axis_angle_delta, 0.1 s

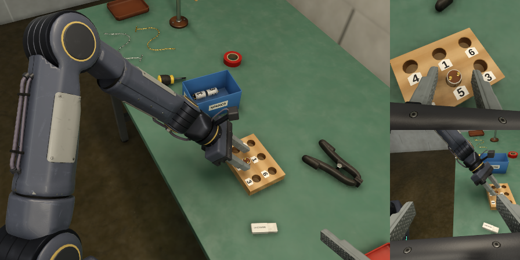R 364 -38 328, 6 92 -39, 100 -6 1, 110. L 559 251 55, 56 -47 -68, -63 -77 1, 45. Camera 152 -77 813, 37 49 -79, 82 -57 3

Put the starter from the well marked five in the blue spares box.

right position: 0.0 0.0 0.0; rotation: 0.53 -0.82 0.22 0.1
left position: 0.4 -0.3 -0.9; rotation: 0.37 -0.51 0.77 0.1
